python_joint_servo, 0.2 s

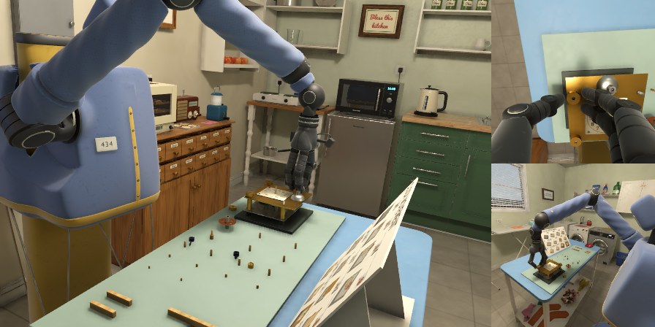R joints 132 -9 -117 93 -54 40 -77, 653 274 108, 0 -1 -100, 2 -100 1, 28, tips 0 -26 177, 15 24 178, -15 24 178. Torso joints 455. Base. Camera 1141 -782 472, -53 81 -26, 82 57 8
arm.servo_j([2.305, -0.151, -2.041, 1.615, -0.943, 0.700, -1.345])
arm.gripper.move(0.028)
arm.move_thumb(0.000, -0.026, 0.177)
arm.move_index(0.015, 0.024, 0.178)
arm.move_middle(-0.015, 0.024, 0.178)
torso.move(0.455)
base.move(0.000, 0.000, 0.000)

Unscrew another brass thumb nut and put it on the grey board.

arm.servo_j([2.254, -0.135, -1.979, 1.598, -1.045, 0.663, -0.935])
arm.move_middle(-0.015, 0.025, 0.178)
